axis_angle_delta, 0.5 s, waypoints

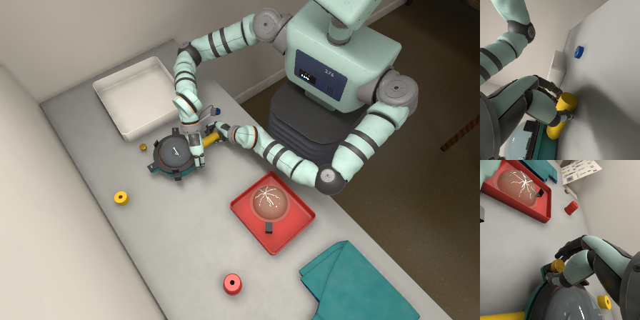R 528 -156 84, -1 -1 -100, 65 76 -2, 32, tips 13 18 104, 18 62 106, 3 63 105. L 410 -214 23, 36 -39 -84, 19 92 -35, 25, tips 13 -21 104, 19 -59 105, -1 -58 106. Base. Camera 816 268 979, -37 -31 -88, -66 75 1

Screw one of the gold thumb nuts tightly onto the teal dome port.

right position: 0.2 -0.2 0.2; rotation: 0.02 -0.01 1.00 64.7; gripper: 3.3; thumb: 0.0 -0.1 0.0; index: 0.0 0.0 0.0; middle: 0.0 0.0 0.0
left position: 0.2 0.1 0.0; rotation: 0.51 0.12 0.85 1.0; gripper: 1.1; thumb: 0.6 -5.1 -3.7; index: -0.3 4.0 -2.4; middle: 0.6 2.3 -1.1
base: 0.0 0.0 0.0
